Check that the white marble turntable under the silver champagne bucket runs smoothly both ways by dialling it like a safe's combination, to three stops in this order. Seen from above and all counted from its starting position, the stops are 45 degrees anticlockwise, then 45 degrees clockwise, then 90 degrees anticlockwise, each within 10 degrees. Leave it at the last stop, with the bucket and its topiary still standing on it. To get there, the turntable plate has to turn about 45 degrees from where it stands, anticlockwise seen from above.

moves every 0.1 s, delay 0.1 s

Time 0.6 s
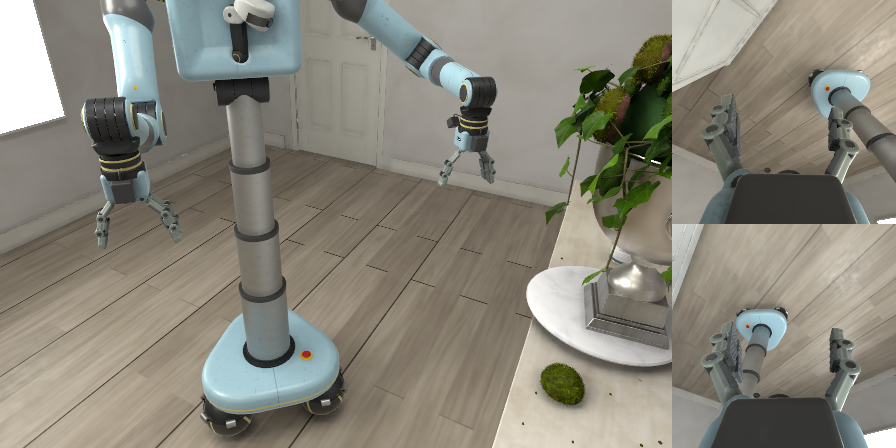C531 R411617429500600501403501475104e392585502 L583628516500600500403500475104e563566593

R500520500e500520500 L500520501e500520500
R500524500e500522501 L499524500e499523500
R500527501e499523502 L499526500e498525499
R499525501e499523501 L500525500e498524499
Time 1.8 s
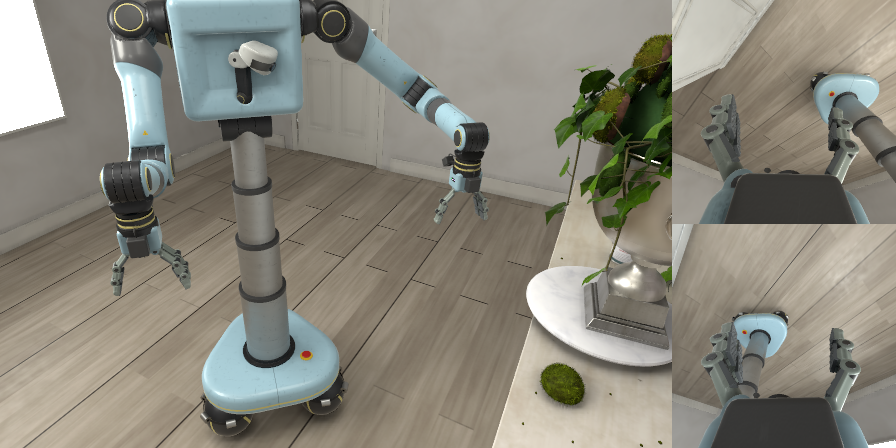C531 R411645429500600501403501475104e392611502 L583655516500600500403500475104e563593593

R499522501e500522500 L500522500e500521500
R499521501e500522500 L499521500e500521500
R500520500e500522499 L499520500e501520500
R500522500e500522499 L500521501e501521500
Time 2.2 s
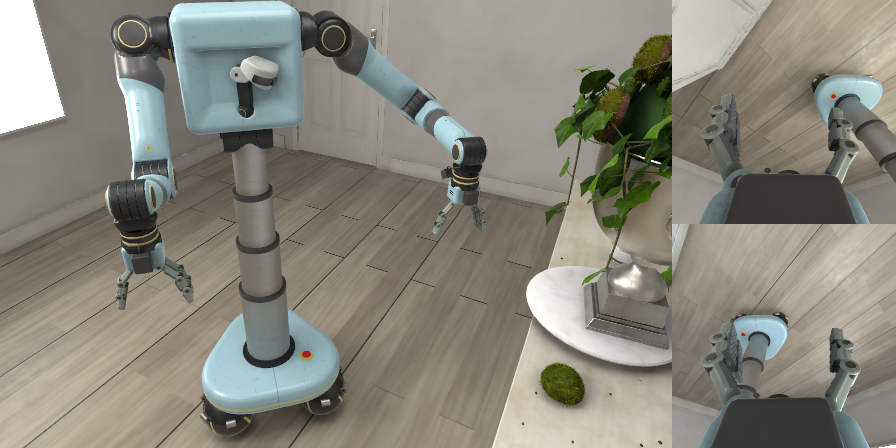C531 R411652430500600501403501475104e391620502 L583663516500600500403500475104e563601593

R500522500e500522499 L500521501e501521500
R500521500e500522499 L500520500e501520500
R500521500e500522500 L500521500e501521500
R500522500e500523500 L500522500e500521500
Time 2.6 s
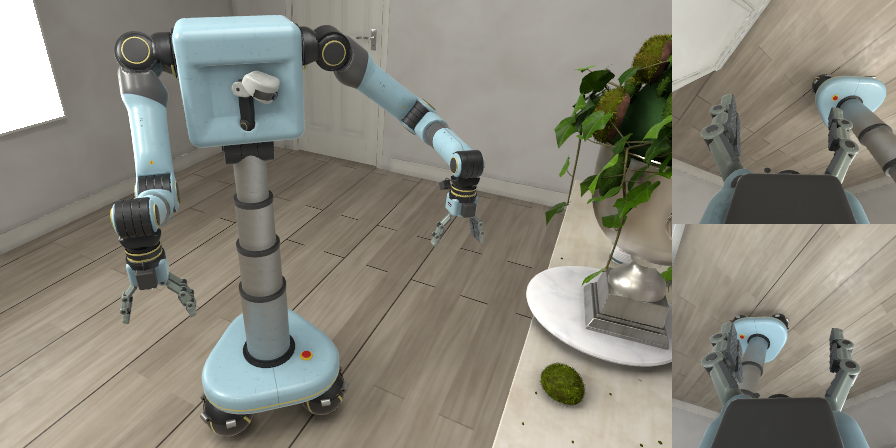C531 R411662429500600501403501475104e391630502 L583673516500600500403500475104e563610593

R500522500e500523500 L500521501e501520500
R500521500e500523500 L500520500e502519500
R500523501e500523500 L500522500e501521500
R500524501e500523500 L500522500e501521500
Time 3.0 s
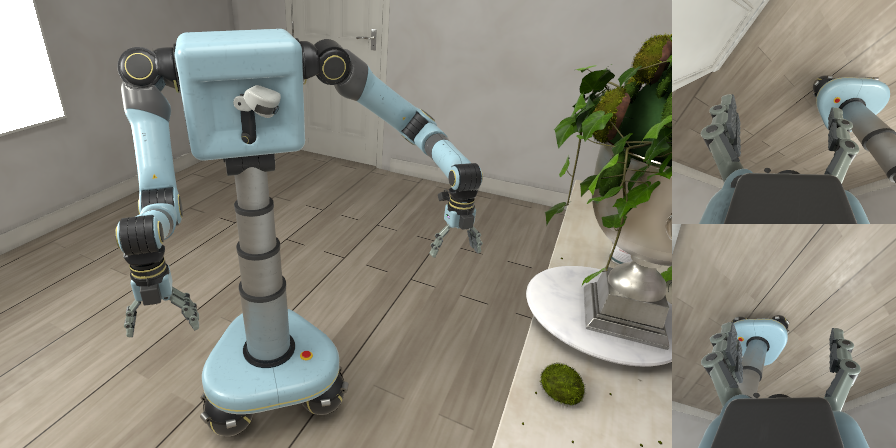C531 R411670429500600501403501475104e392639502 L583681516500600500403500475104e564618593

R499525501501500500500e500523500 L500521501e502520500
R499525501e500523500 L500521501e502519500
R499525502501500500500e500523500 L499521500e502520500
R500526502501500500500e500524500 L499521500e502520500
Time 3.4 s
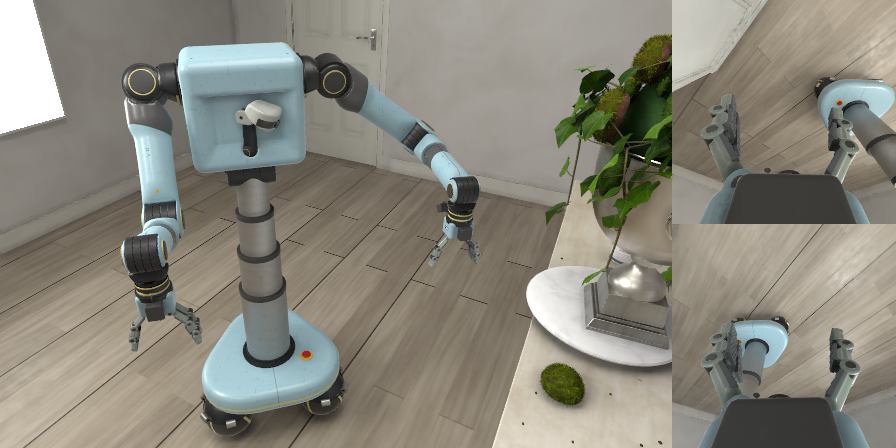C531 R411682430500600502403501475104e391648502 L583691516500600500403501475104e564626593

R500525502e501524500 L500520500e503518500
R499521501501500501500e501523499 L500517500e505515501
R499515501e501519498 L500512500e506511501
R500510501e500513499 L500508500e504507501
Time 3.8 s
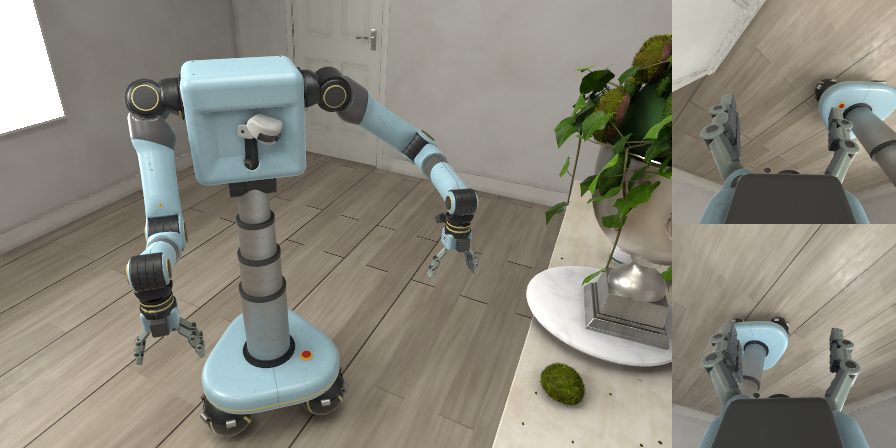C531 R411692430500600503403501475104e392658502 L583699516500600500403500475104e565634593

R500505500
hold
hold
hold
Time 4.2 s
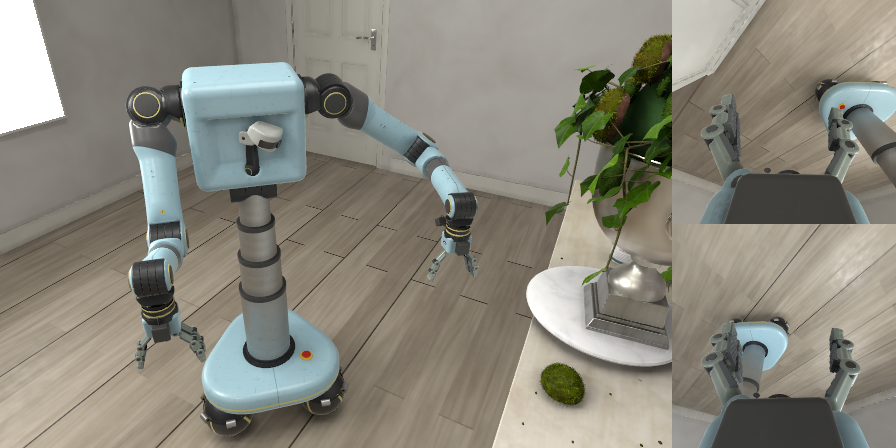C531 R411694430499600503403500475104e392661501 L583701516500600500403501475104e566635593

hold
L503493496499503497483
L508484490498506494465
L513473482497510491500
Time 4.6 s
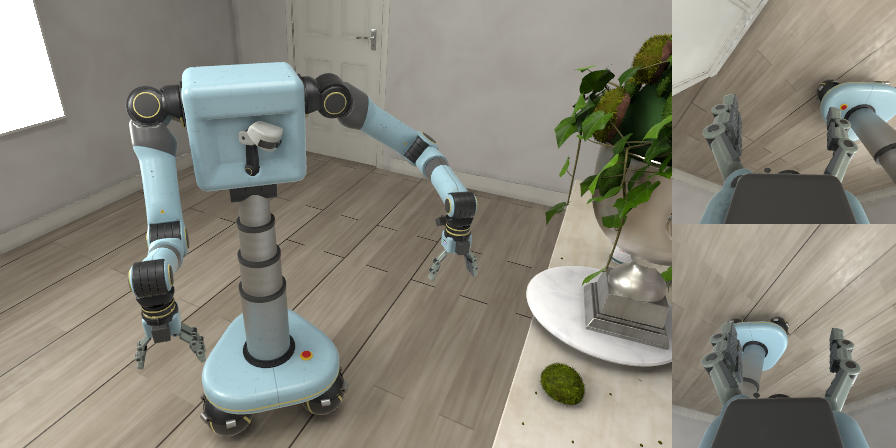C531 R411694430499600503403500475104e392661501 L584699514503600499403503477097e567635593

L516467477497513489461
L518464474496515487500
L519464473496515486472
L519465473496515486500
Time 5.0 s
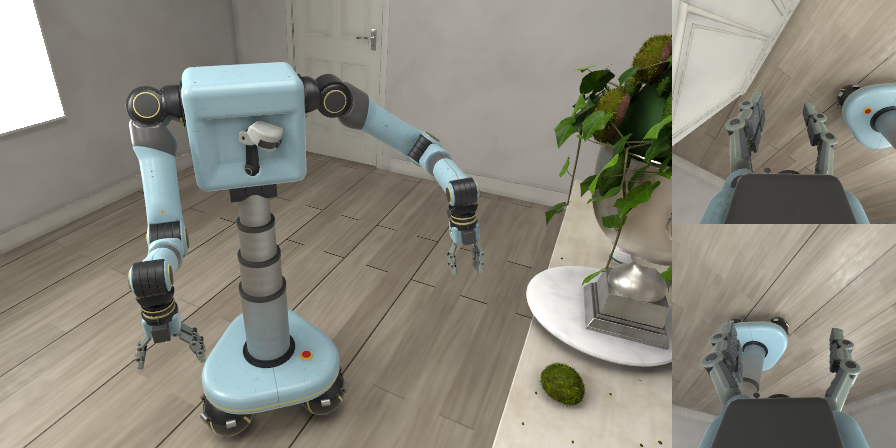C531 R411694430499600503403500475104e392661502 L589688506516599494401515492052e569633589

L519465473496515487472
L519466473496515487500
L520467472496515486471
L520468471495515486500
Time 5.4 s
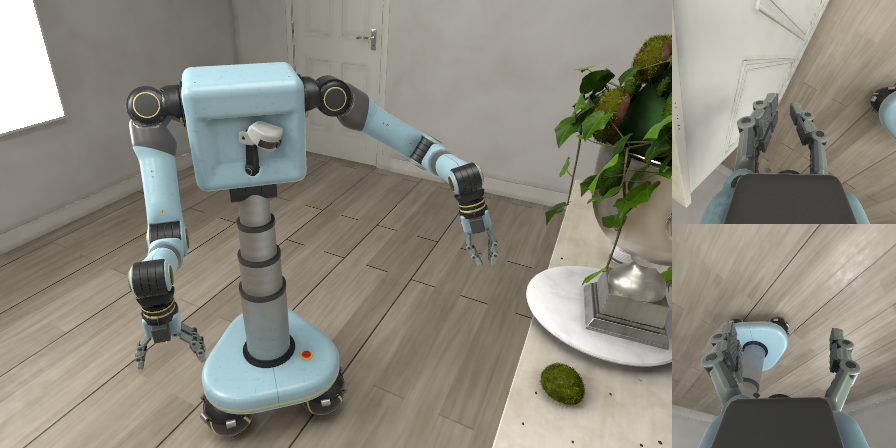C531 R411694430499600503403500475104e392661501 L597673496531594484406533512018e570633583

L520469471495515487500
L521470472496515487500
L521472471496515486500
L522473470495515486500
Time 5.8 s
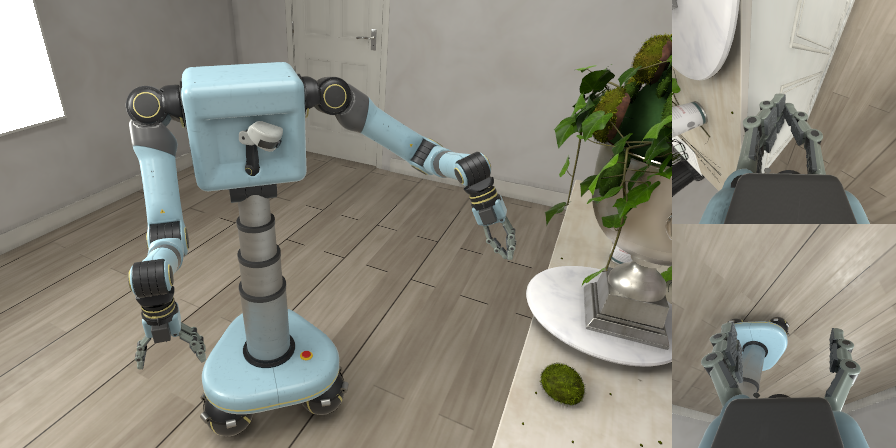C531 R411694430499600503403500475104e392661502 L607659482544584469421553531000e569634576

L522475469495515486500
L524478469495515486500
L525482468495514486500
L523488471496512488500
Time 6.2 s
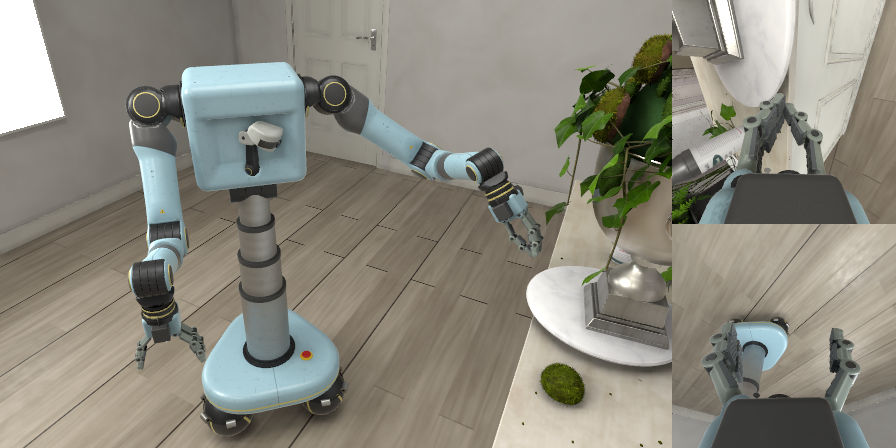C531 R411694430499600503403500475104e392661502 L615650471550574456437566541000e569635569

L521493474496511490500
L517498480497508492500
L513500486497506494500
L506501492
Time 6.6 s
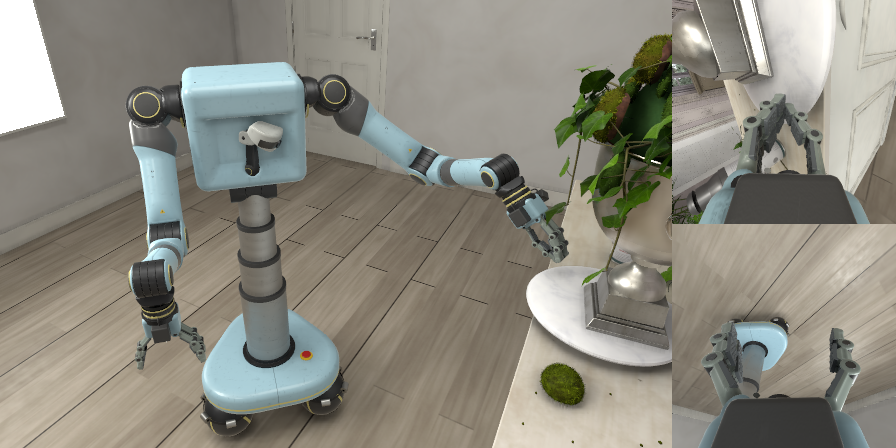C531 R411695430499600503403500475104e392661502 L624647460552565445454576546000e567636562

hold
hold
L500501501
hold
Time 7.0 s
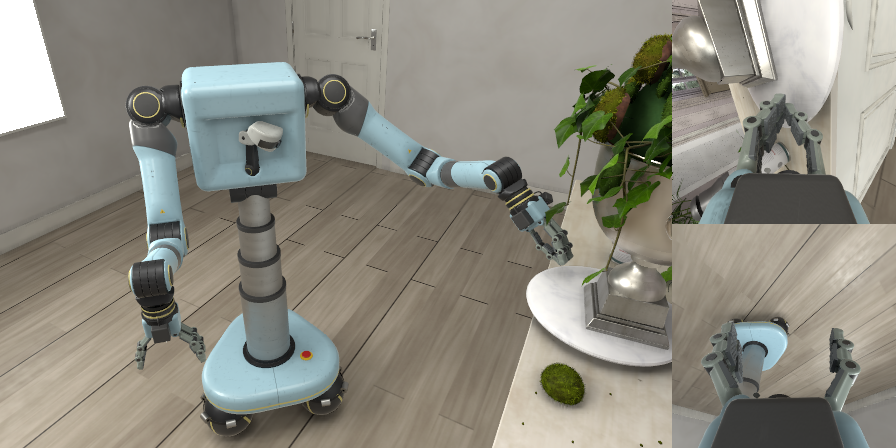C531 R411695430499600503403500475104e392661502 L626647458552563443458578546000e566637561

L501502501
L500504500
L500506500
L500506500
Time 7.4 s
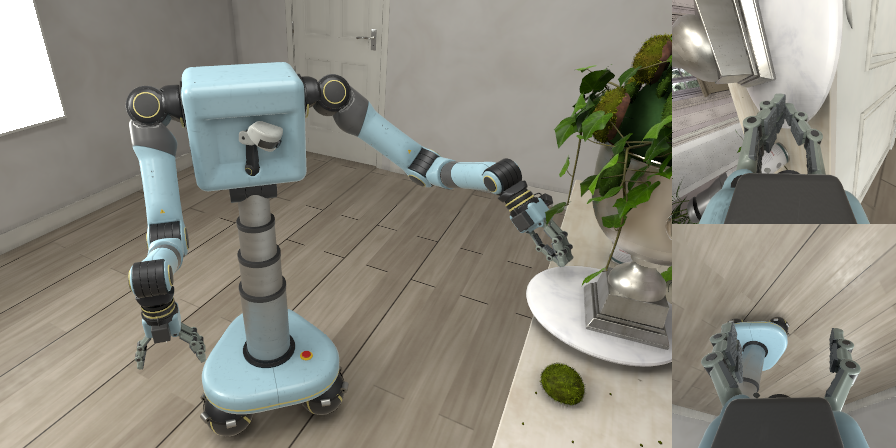C531 R411695430499600503403500475104e392661501 L626648458553563442458578546000e566637561

L501506500
L501506500
L500506500
L500505500
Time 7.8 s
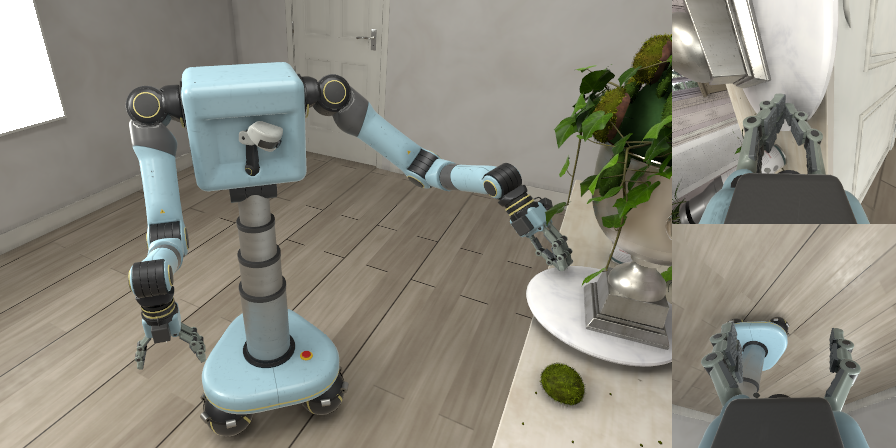C531 R411695430499600503403500475104e392661501 L627651458553563443457578546000e565638561

L500505500
L500505501
L500506501
L500499500
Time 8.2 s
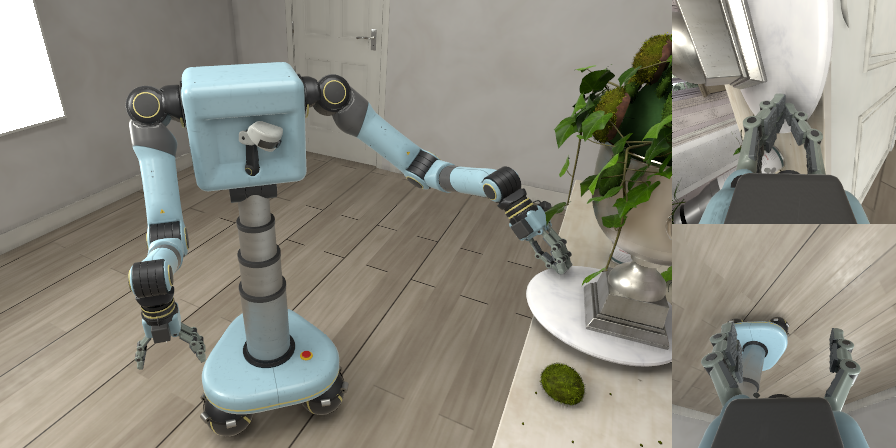C531 R411695430499600503403500475104e392661502 L627653458553562442458578546000e565639561

L500499500
hold
hold
hold
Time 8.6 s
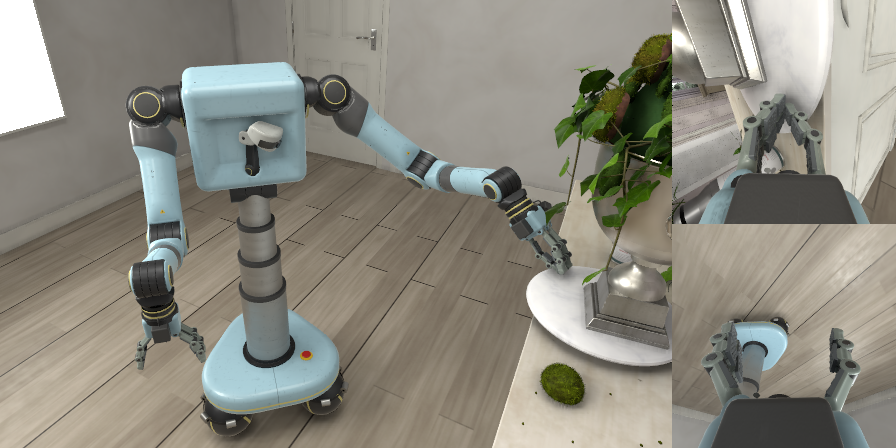C531 R411695430499600503403500475104e392661502 L627653458553563442457578546000e565639561

hold
hold
L499500501
L495501500
L491502498501499500500
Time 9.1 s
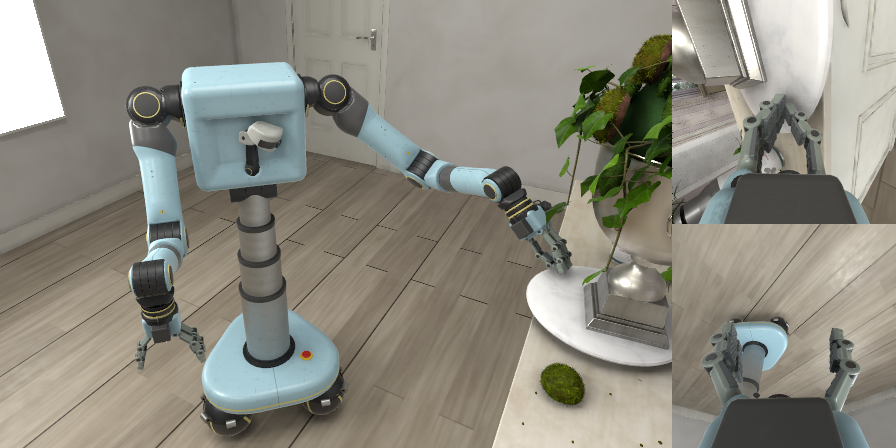C531 R411695430499600503403500475104e392661502 L626653458553563442457578546000e565639561

L486502495501497500500
L483503492501496500500
L479503488500495500500
L476503484500494501500
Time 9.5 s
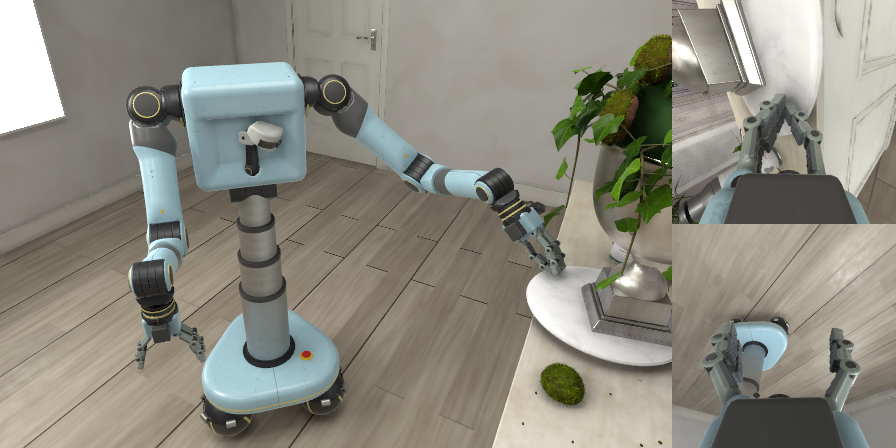C531 R411695430499600503403500475104e392661502 L622653456555563445457578545000e562641559

L476503480500494501500
L477503479501494501500
L482503480501495500500
L486503483501496501500
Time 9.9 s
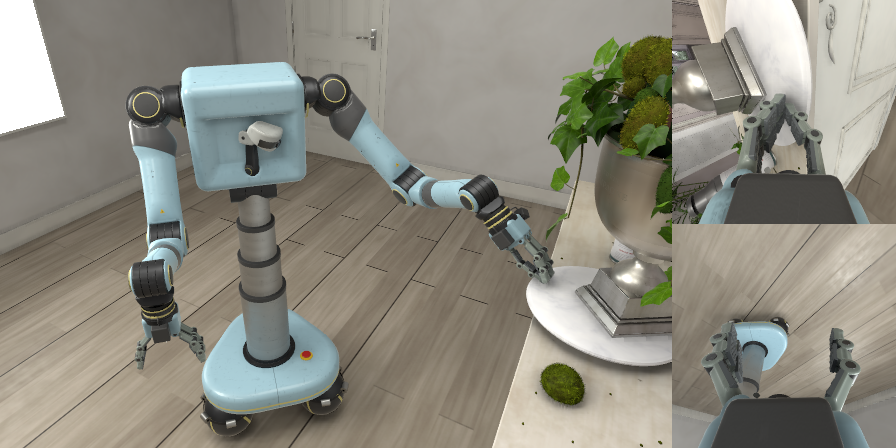C531 R411695430499600503403500475104e392661502 L613653449560562449453578541000e553647548

L490503487500497501500
L493503490500498501500
hold
hold
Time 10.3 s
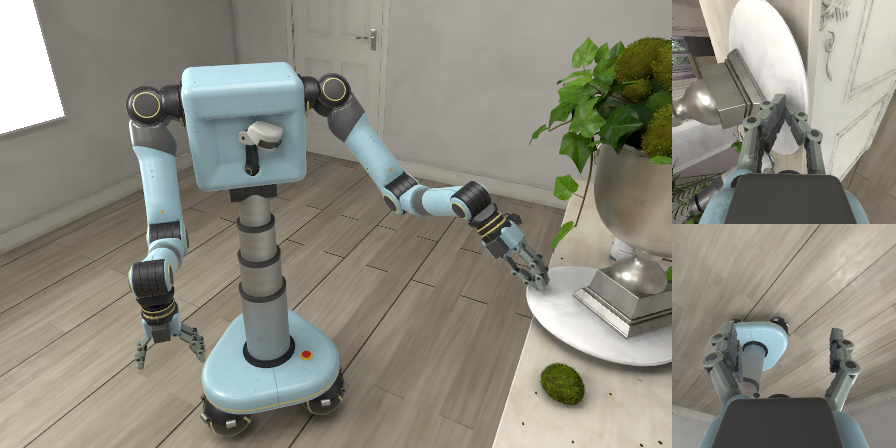C531 R411695430499600503403500475104e392661502 L609652443562562452451578538000e547648539

hold
hold
L500502504501501501500
L503503508502502501500
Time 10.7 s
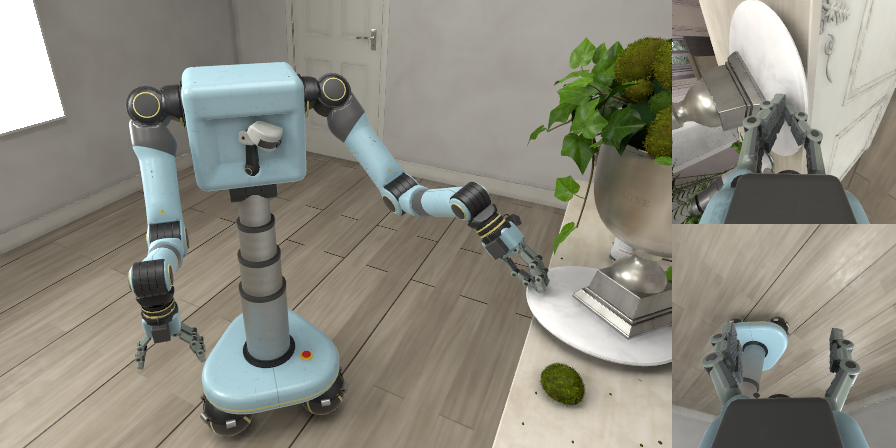C531 R411695430499600503403500475104e392661502 L608652443562562452451578538000e547648539

L508503514501503501500
L512503518501504501500
L518503522501505501500
L524503523501506500500
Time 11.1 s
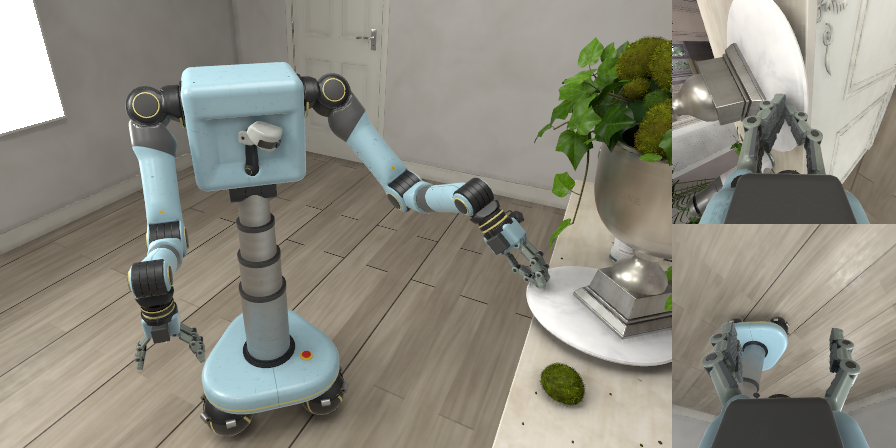C531 R411695430499600503403500475104e392661501 L611652447559563450452578541000e551647545

L528503522501507500500
L530503519500507500500
L532503515500507501500
L534503512501506500500
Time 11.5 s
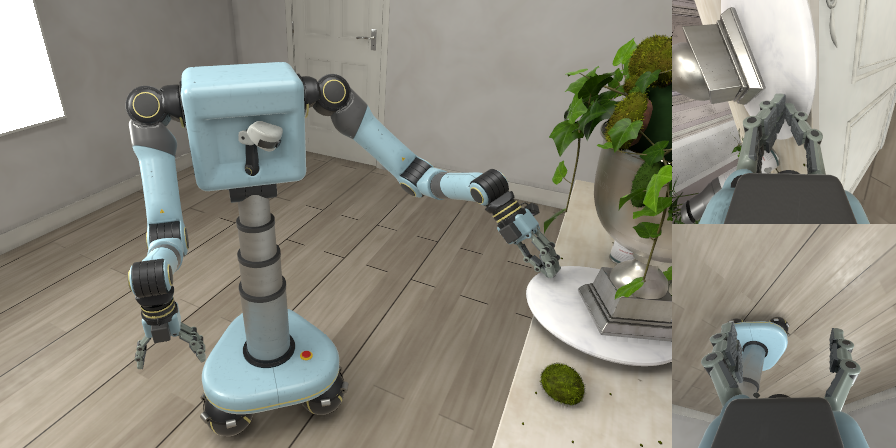C531 R411694430500600503403500475104e392661501 L620653456554563445456577545000e561642558

L535503508501506500500
L535502505501506500500
L535503501500507500500
L534503497500507500500
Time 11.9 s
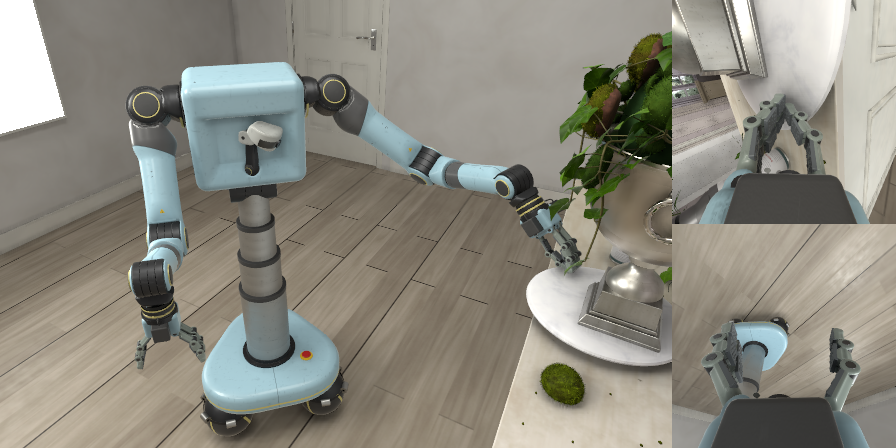C531 R411694431500600503403500475104e392661502 L634653459548564440460577550000e567635561

L530503495500505500500
L524503493500504500500
L517503494500503499500
L511503495501502499500
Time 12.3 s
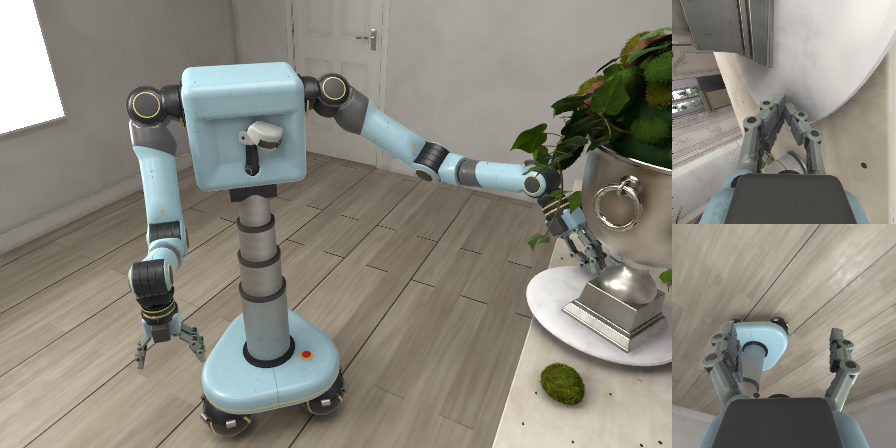C531 R411694430499600503403500475104e392661502 L645653458543564436464577552000e569629553

L506503497501501500500
hold
hold
hold
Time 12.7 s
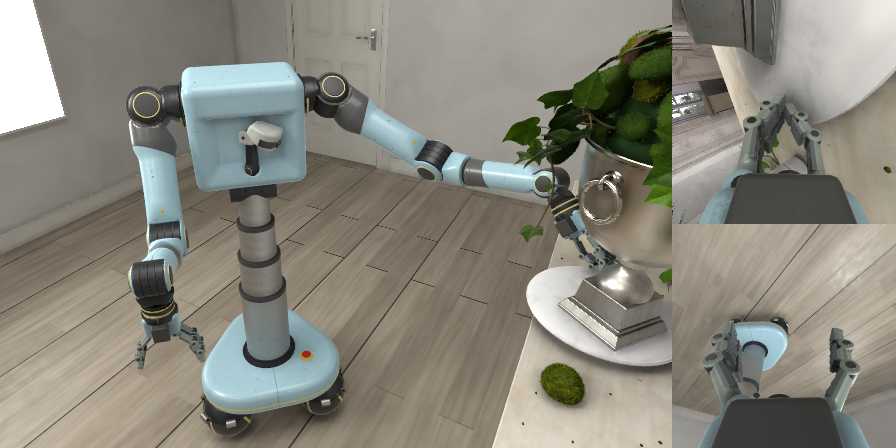C531 R411695430499600503403500475104e392661502 L649653456541563435466577553000e569627549

hold
L498503501
L494503502500499500500
L489503504500498500500
L483503506500497500500
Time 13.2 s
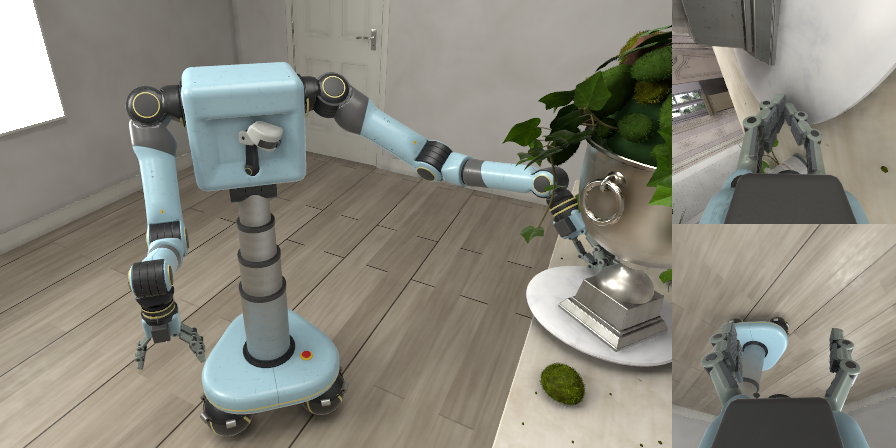C531 R411695430499600503403500475104e392661501 L649653457542563435466578553000e569628550

L478503506501495500500
L472503506501494500500
L468503504500494501500
L467503501500494501500
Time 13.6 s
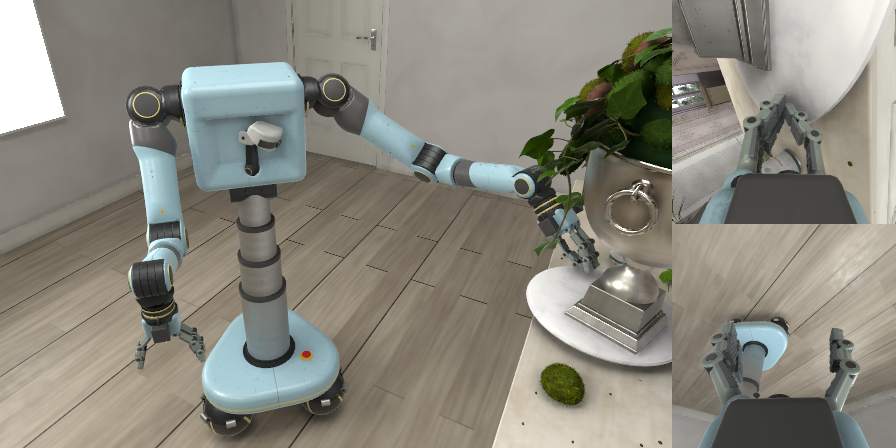C531 R411695430499600503403500475104e392661501 L642653459546563438463578551000e568633559

L468503497501494501500
L468503493501494501500
L468503489500493501500
L470503486500493501500
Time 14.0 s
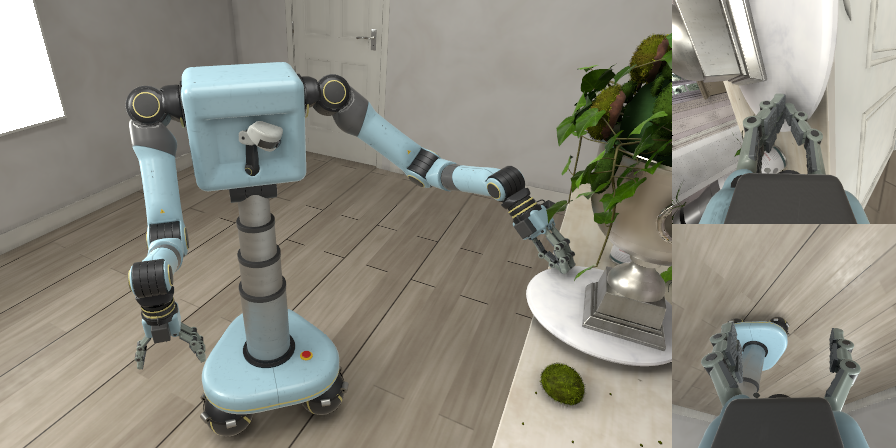C531 R411694430499600503403500475104e392661501 L627653458552563443458578547000e565638561

L472503483501494501500
L473503480501494500500
L475504478500493500500
L477504475500493501500
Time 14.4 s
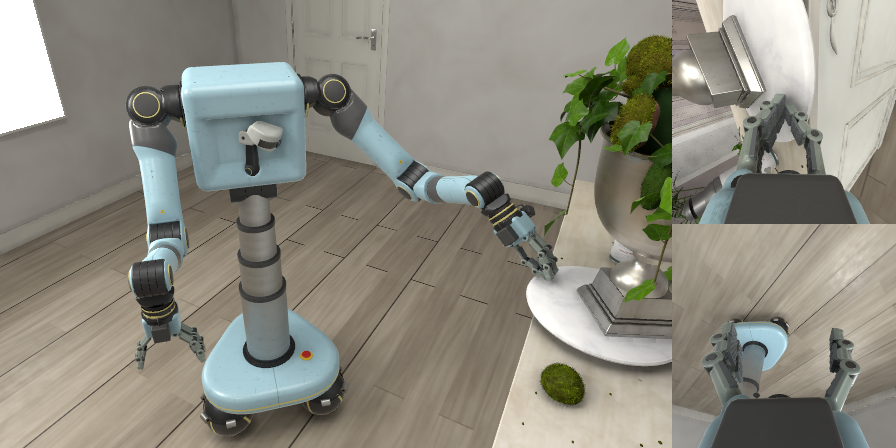C531 R411694430499600503403500475104e392661501 L616653452558563448454578543000e556645552

L480504473501494501500
L483503471501494501500
L486503470501494501500
L489503469501493501500
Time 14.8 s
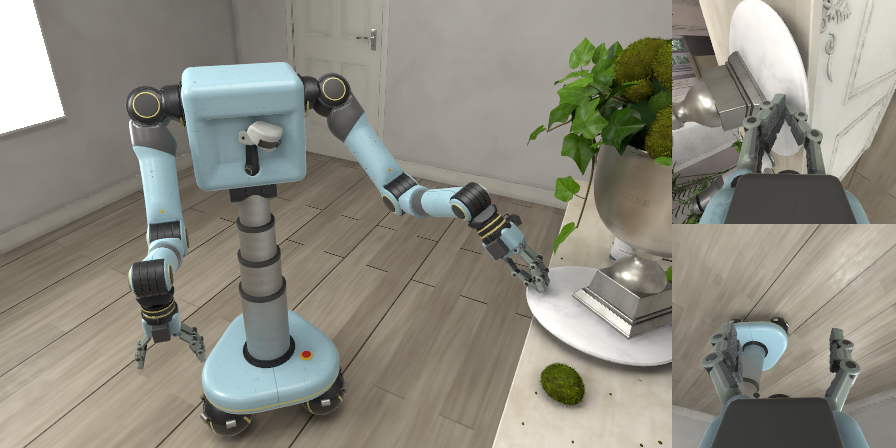C531 R411694430499600503403500475104e392661502 L608652441563562453450578538000e545647537

L493503468501493501500
L496503467500494501500
L499503469500495501500
L501503474500495501500
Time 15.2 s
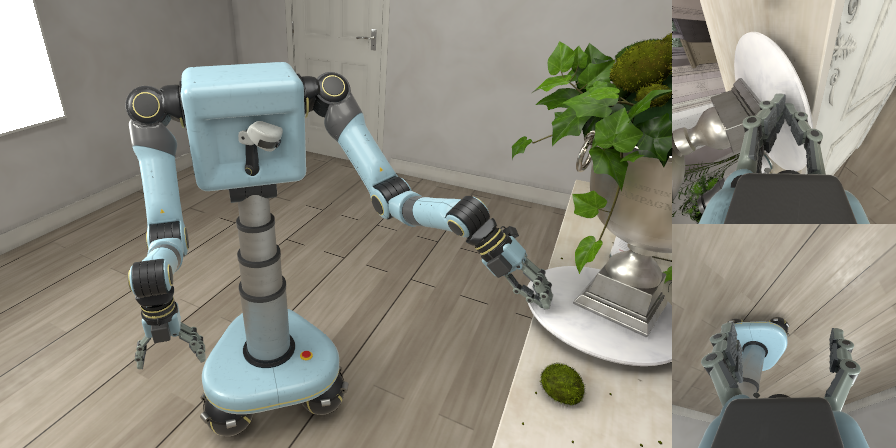C531 R411694430499600503403500475104e392661502 L606652428567562460447578533000e537641521

L502503480501496501500
L502503485501497501500
L501503490
hold
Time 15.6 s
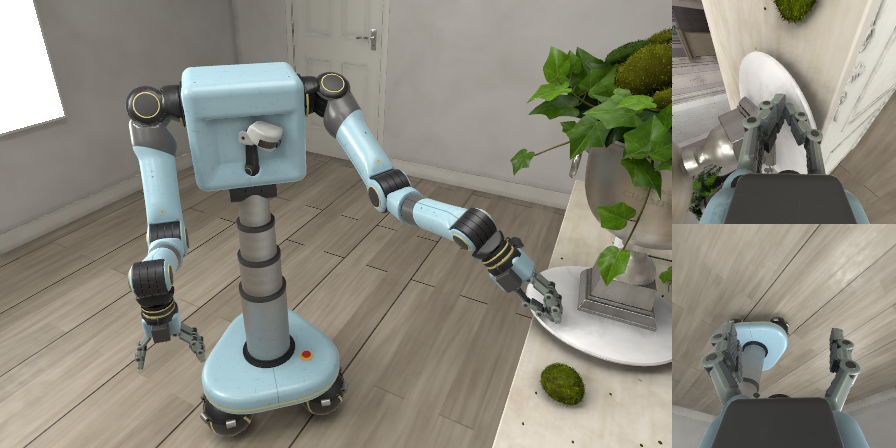C531 R411694430499600503403500475104e392661502 L607652419569563465445578529000e534630511

hold
hold
L499502500
hold
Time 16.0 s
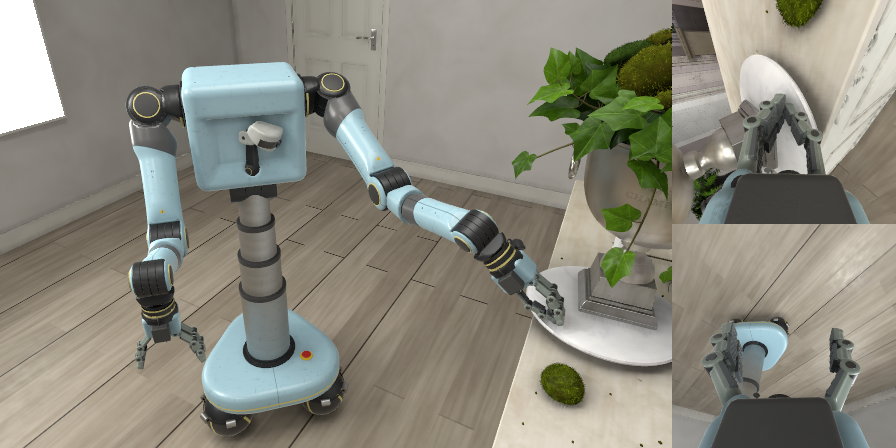C531 R411694430499600503403500475104e392661502 L607652418569563465444578529000e534629510

L499500500
L499495500
L492489498
L480482496
L467482493500500500525
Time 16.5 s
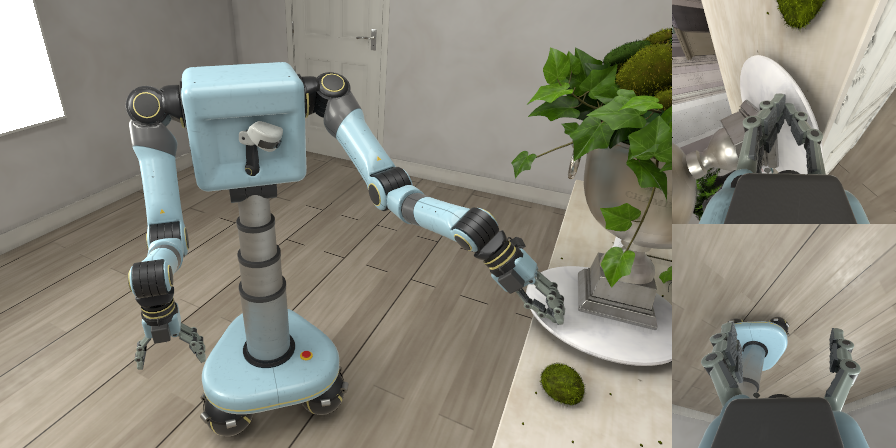C531 R411695430499600503403500475104e392661501 L606651418569563465444577529000e534629510

L458486491
L453492490500500500540
L451496491500500500540
L451499491500500500540
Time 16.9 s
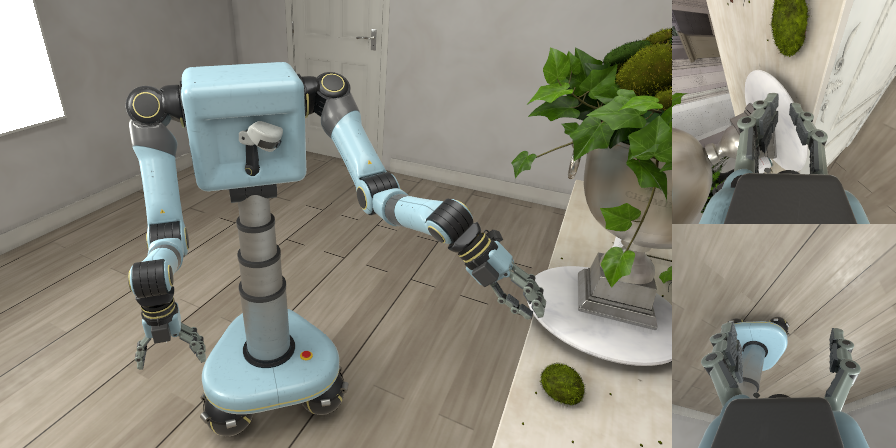C531 R411695430499600503403500475104e392661501 L590645414569563464444577529023e525631507

L451500490500499500540
L456502491500499500540
L465502493500500500539
L478501497
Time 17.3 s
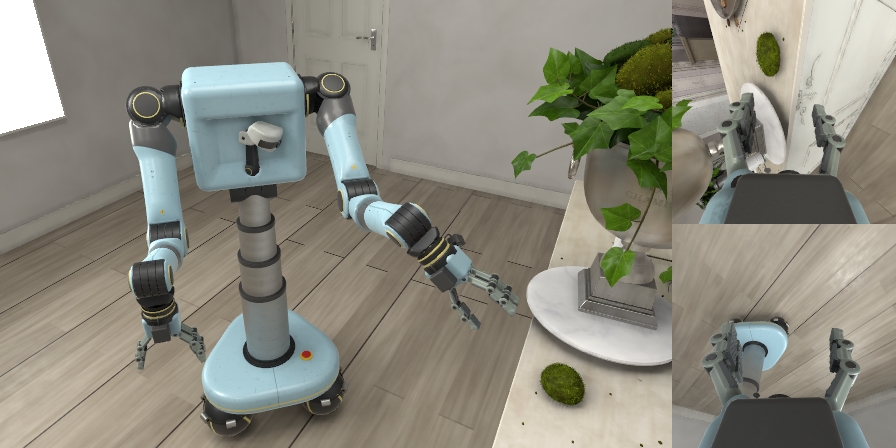C531 R411695430499600503403500475104e392661501 L571645410569563465444578529080e513633504

L490500499
hold
hold
hold
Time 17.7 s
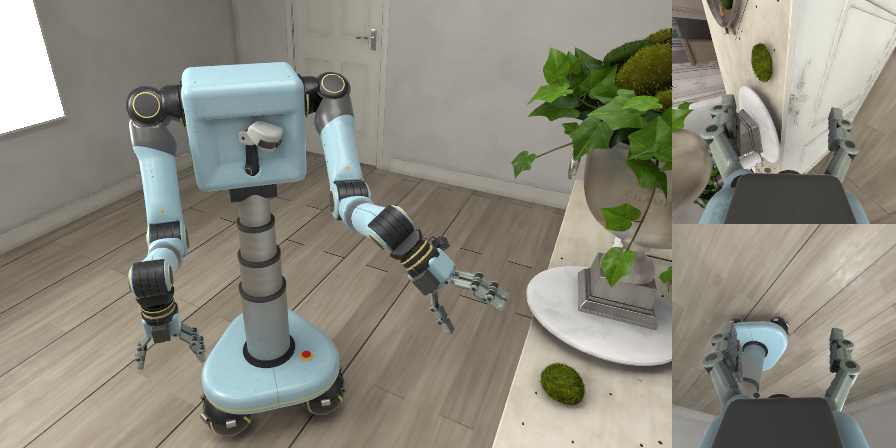C531 R411695430499600503403500475104e392661501 L565645409569563465444578529104e509634504

hold
hold
hold
hold
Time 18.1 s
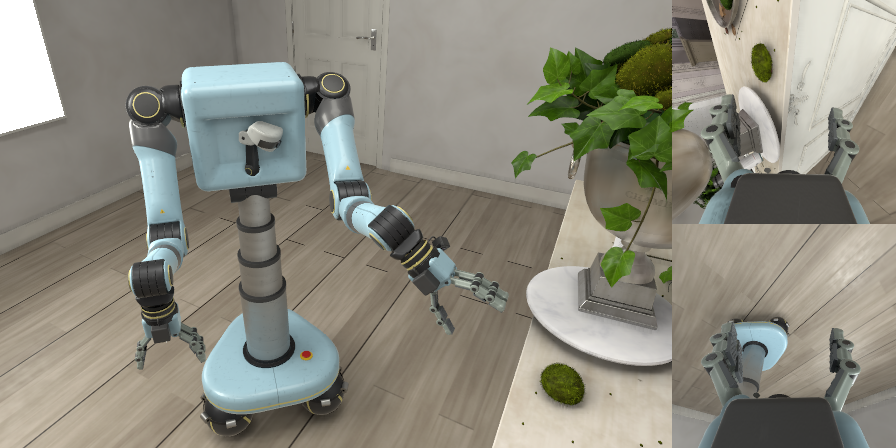C531 R411695430499600503403500475104e392661502 L565645409569563465444578529104e509634504

hold
hold
hold
hold
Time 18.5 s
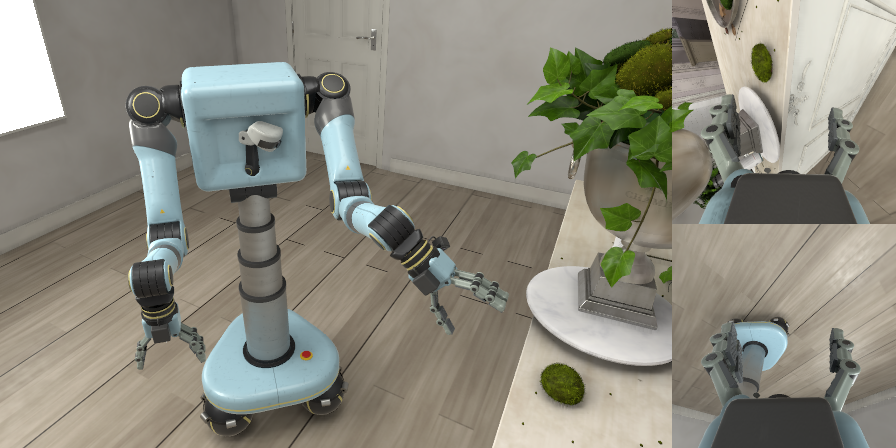C531 R411695430499600503403500475104e392661501 L565645409569563465444578529104e509634504

done
